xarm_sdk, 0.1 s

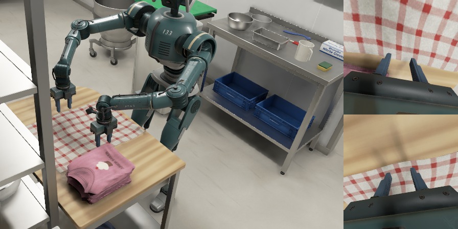R 545 -163 841, 0 1 -100, -100 1 0, 48. L 535 155 840, -1 0 -100, -100 0 1, 48. Base. Camera 1255 1126 1892, -62 -52 -58, -71 69 14
right.set_servo_cartesian([545.0, -163.2, 841.2, -179.9, 0.3, -90.5])
right.set_gripper_position(374)
left.set_servo_cartesian([534.6, 155.0, 840.0, 179.3, -0.2, -90.1])
left.set_gripper_position(370)
base.move(0.0, 0.0, 0.0)

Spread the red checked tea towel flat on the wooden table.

right.set_servo_cartesian([552.3, -163.4, 836.6, -179.5, 0.2, -90.5])
left.set_servo_cartesian([541.1, 154.4, 835.9, 179.7, -0.1, -90.1])
